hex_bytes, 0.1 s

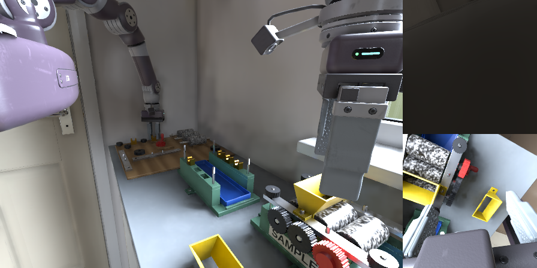R 146 92 205, 0 100 0, -44 0 -90, 94. L -219 274 889, -1 100 0, 100 1 -1, 23. Base. Camera 304, 0 28 96, 100 0 0

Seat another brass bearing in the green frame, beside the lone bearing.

8008008008008008000008007FF7D4800800800FF8800800800
